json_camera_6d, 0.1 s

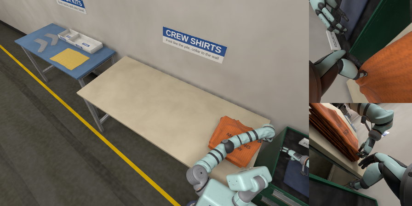R 907 361 1244, -6 29 96, -55 -81 21, 50, tips 12 8 104, 17 71 105, 3 70 105. L 810 273 1339, -12 21 97, -90 -43 -2, 0, tips 12 -29 105, 18 -40 105, 3 -42 106. Base. Camera 1317, -3 -64 -77
{"right": {"position": [0.907, 0.361, 1.244], "rotation": [-0.836, 0.510, -0.204, -0.546, -0.811, 0.211], "gripper": 0.050, "thumb": [0.012, 0.008, 0.104], "index": [0.017, 0.071, 0.105], "middle": [0.003, 0.070, 0.105]}, "left": {"position": [0.810, 0.273, 1.339], "rotation": [-0.415, 0.877, -0.243, -0.902, -0.432, -0.019], "gripper": 0.000, "thumb": [0.012, -0.029, 0.105], "index": [0.018, -0.040, 0.105], "middle": [0.003, -0.042, 0.106]}, "base": [0.000, 0.000, 0.000]}

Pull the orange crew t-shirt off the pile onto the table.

{"right": {"position": [0.907, 0.361, 1.243], "rotation": [-0.836, 0.510, -0.204, -0.546, -0.811, 0.211], "gripper": 0.050, "thumb": [0.012, 0.008, 0.104], "index": [0.017, 0.071, 0.105], "middle": [0.003, 0.070, 0.105]}, "left": {"position": [0.806, 0.265, 1.328], "rotation": [-0.405, 0.876, -0.263, -0.907, -0.421, -0.004], "gripper": 0.001, "thumb": [0.017, -0.061, 0.088], "index": [0.015, -0.020, 0.094], "middle": [0.005, -0.030, 0.099]}, "base": [0.000, 0.000, 0.000]}
